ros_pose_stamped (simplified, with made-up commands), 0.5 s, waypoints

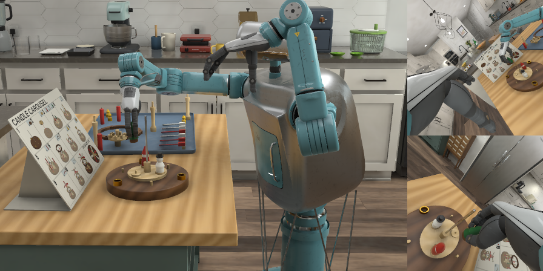R 608 -19 172, -1 0 -100, 35 94 0, 15, tips 15 31 124, 24 60 125, 6 63 126. L 420 316 381, 23 -11 -97, -87 42 -26, 96, tips 15 12 123, 21 -106 124, 4 -106 125. Base. Camera 875 1480 626, -30 -91 -30, -95 31 0
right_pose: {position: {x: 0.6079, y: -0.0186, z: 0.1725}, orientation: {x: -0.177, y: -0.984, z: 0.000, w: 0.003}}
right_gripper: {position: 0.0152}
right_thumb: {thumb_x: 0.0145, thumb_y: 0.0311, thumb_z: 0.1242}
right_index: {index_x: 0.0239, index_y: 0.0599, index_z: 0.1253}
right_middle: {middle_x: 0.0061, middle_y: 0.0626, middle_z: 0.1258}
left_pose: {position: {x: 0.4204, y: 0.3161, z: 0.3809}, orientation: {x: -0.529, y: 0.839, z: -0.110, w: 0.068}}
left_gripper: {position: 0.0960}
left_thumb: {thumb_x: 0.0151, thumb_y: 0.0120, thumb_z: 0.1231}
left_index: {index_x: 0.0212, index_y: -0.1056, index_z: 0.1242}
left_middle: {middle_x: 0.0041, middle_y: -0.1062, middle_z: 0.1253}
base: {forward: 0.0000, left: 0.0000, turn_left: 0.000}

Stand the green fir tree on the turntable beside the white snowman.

right_pose: {position: {x: 0.6127, y: 0.0163, z: 0.1055}, orientation: {x: -0.166, y: -0.986, z: 0.001, w: 0.003}}
right_gripper: {position: 0.0000}
right_thumb: {thumb_x: 0.0151, thumb_y: 0.0426, thumb_z: 0.1211}
right_index: {index_x: 0.0229, index_y: 0.0553, index_z: 0.1240}
right_middle: {middle_x: 0.0058, middle_y: 0.0537, middle_z: 0.1219}
left_pose: {position: {x: 0.4206, y: 0.3162, z: 0.3806}, orientation: {x: -0.529, y: 0.839, z: -0.110, w: 0.068}}
base: {forward: 0.0000, left: -0.0001, turn_left: 0.000}
